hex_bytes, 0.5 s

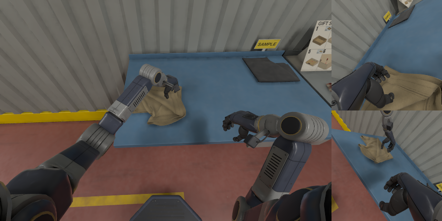R 254 494 266, 0 100 0, -41 0 91, 34, tips 15 22 124, 21 71 125, 4 71 125, -12 72 121, -27 74 109. L 27 549 532, 3 100 6, -59 6 -81, 43, tips 13 -17 123, 23 -75 127, 3 -75 126, -12 -75 122, -27 -76 109. Base. Head 0 53. Camera 1447, 0 80 61, 100 0 0

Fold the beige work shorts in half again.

800800800800800800A4D8008008008008008008008008008008008008008008007E979C8D076E7F280490B80C7F48017F08117E980C8017F4800800800800800800800800800800800
